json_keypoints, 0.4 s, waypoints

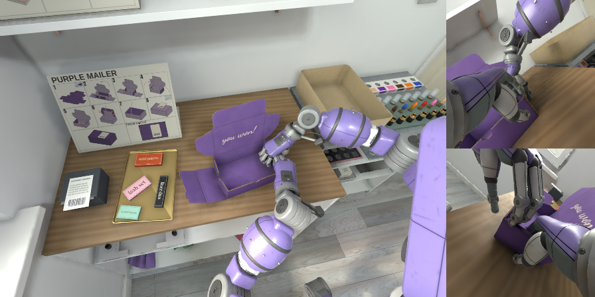R 577 -87 822, 0 -2 -100, 3 100 -2, 21, tips 15 29 124, 22 65 126, 4 65 125, -13 65 122. L 503 -67 874, 40 -23 -88, -78 42 -47, 41, tips 15 -19 124, 21 -75 125, 4 -75 125, -12 -75 122. Base. Camera 253 271 1548, 52 -24 -82, -41 -91 0
{"right": {"points": [577.3, -85.1, 941.7, 576.7, -107.6, 822.1, 577.8, -66.4, 821.4], "thumb": [15.2, 28.8, 123.9], "index": [21.5, 65.0, 125.6], "middle": [3.6, 64.9, 124.8], "ring": [-12.8, 65.4, 121.7]}, "left": {"points": [454.2, -39.3, 979.9, 478.8, -54.3, 859.5, 526.4, -80.0, 887.9], "thumb": [15.2, -18.9, 124.0], "index": [21.0, -74.6, 125.1], "middle": [3.5, -75.2, 125.3], "ring": [-12.3, -74.9, 121.6]}, "base": [0.0, 0.0, 0.000]}

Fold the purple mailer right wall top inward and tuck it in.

{"right": {"points": [579.1, -85.6, 940.4, 578.2, -107.8, 820.7, 579.3, -67.2, 820.1], "thumb": [15.4, 28.7, 123.9], "index": [20.5, 65.0, 125.6], "middle": [3.6, 64.8, 124.8], "ring": [-12.8, 65.3, 121.7]}, "left": {"points": [460.8, -11.6, 1014.4, 482.4, -29.1, 894.2, 525.0, -57.0, 919.4], "thumb": [15.3, -18.8, 124.0], "middle": [4.7, -67.6, 125.9], "ring": [-12.1, -75.2, 121.3]}, "base": [0.1, 0.0, 0.000]}
